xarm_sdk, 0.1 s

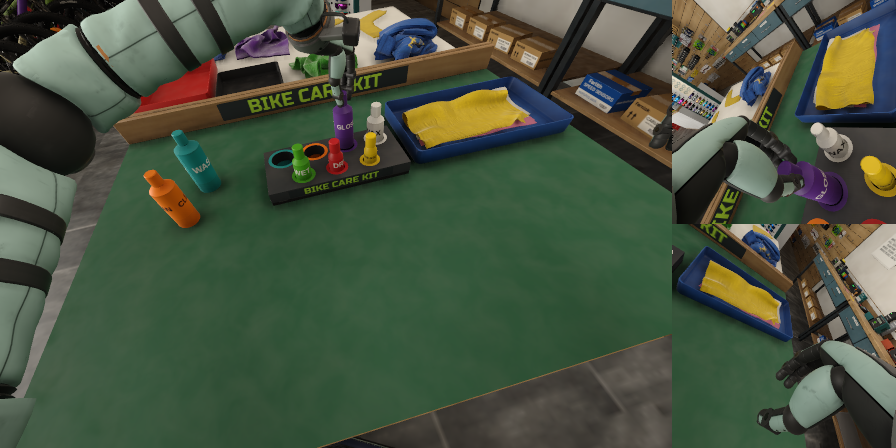R 556 -256 161, 0 0 -100, 99 -12 0, 36, tips 13 15 105, 18 64 106, 3 64 105. L 715 124 130, -1 -3 -100, -98 20 0, 11, tips 13 -27 104, 18 -50 105, 3 -51 105. Base. Camera 274 20 356, 58 20 -79, 21 -97 -9
right.set_servo_cartesian([555.8, -255.7, 161.3, -179.7, -0.2, 83.1])
right.set_gripper_position(384)
right.move_thumb(12.5, 14.9, 104.7)
right.move_index(17.6, 63.8, 105.6)
right.move_middle(3.3, 64.0, 105.1)
left.set_servo_cartesian([715.1, 124.0, 129.7, 179.9, -1.9, -101.3])
left.set_gripper_position(115)
left.move_thumb(12.8, -26.8, 104.2)
left.move_index(17.8, -49.6, 105.1)
left.move_middle(3.0, -51.0, 104.8)
base.move(0.0, 0.0, 0.0)

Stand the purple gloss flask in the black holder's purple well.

right.set_servo_cartesian([555.8, -255.6, 161.3, -179.7, -0.2, 83.1])
right.set_gripper_position(387)
right.move_thumb(12.6, 14.6, 104.7)
right.move_index(17.6, 63.2, 105.5)
right.move_middle(3.3, 63.1, 105.0)
left.set_servo_cartesian([714.2, 124.1, 123.8, 179.9, -1.8, -101.3])
left.set_gripper_position(0)
left.move_thumb(14.0, -41.7, 98.9)
left.move_index(17.1, -40.0, 101.1)
left.move_middle(3.5, -45.5, 102.2)
